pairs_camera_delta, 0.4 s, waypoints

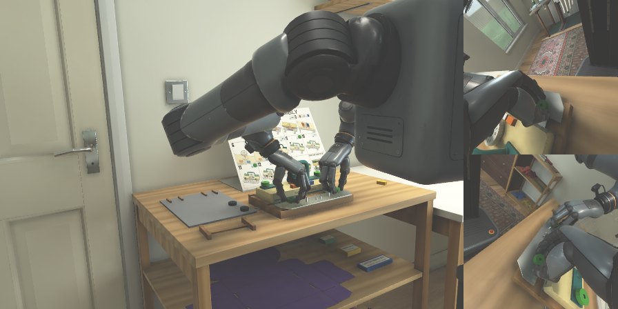R 319 100 1091, 5 98 18, -82 14 -55, 23, tips 16 26 123, 25 67 124, 6 65 123, -14 42 57. L 167 121 1012, 3 98 19, -97 -2 26, 22, tips 17 -28 123, 25 -66 124, 6 -67 124, -14 -42 57. Base. Camera 356, -4 -98 -18

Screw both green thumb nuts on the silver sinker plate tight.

R: position x=-1 y=-1 z=+0 rotation rx=-2.3 ry=-48.3 rz=-9.0 grip=-5 thumb thumb_x=+1 thumb_y=+6 thumb_z=+0 index index_x=+0 index_y=-2 index_z=+0 middle middle_x=+0 middle_y=+0 middle_z=+1 ring ring_x=+0 ring_y=-2 ring_z=+8 | L: position x=+0 y=+1 z=-1 rotation rx=-2.0 ry=-48.0 rz=-9.6 grip=-4 thumb thumb_x=+1 thumb_y=-3 thumb_z=-1 index index_x=+0 index_y=+2 index_z=+0 middle middle_x=+0 middle_y=+1 middle_z=+0 ring ring_x=+0 ring_y=+0 ring_z=+0
